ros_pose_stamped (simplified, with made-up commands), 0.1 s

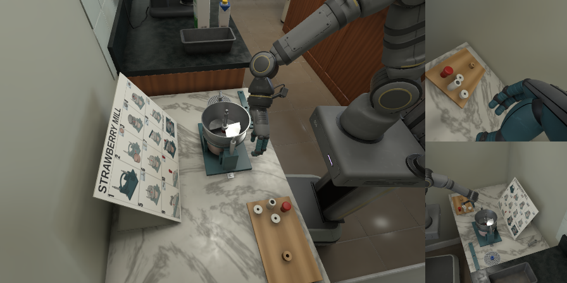R 431 109 186, 11 7 -99, -4 100 7, 37, tips 12 15 105, 20 64 106, 5 64 106. Base. Camera 566 455 666, -2 -60 -80, -100 0 3
pose: {position: {x: 0.4315, y: 0.1089, z: 0.1861}, orientation: {x: -0.016, y: 0.998, z: 0.035, w: 0.056}}
gripper: {position: 0.0365}
thumb: {thumb_x: 0.0124, thumb_y: 0.0149, thumb_z: 0.1045}
index: {index_x: 0.0205, index_y: 0.0640, index_z: 0.1057}
middle: {middle_x: 0.0052, middle_y: 0.0641, middle_z: 0.1056}
base: {forward: 0.0000, left: 0.0000, turn_left: 0.000}

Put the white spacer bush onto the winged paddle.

pose: {position: {x: 0.4051, y: 0.1551, z: 0.1467}, orientation: {x: -0.042, y: 0.998, z: 0.032, w: 0.034}}
gripper: {position: 0.0368}
thumb: {thumb_x: 0.0125, thumb_y: 0.0147, thumb_z: 0.1045}
index: {index_x: 0.0204, index_y: 0.0641, index_z: 0.1057}
base: {forward: -0.0001, left: 0.0000, turn_left: 0.000}
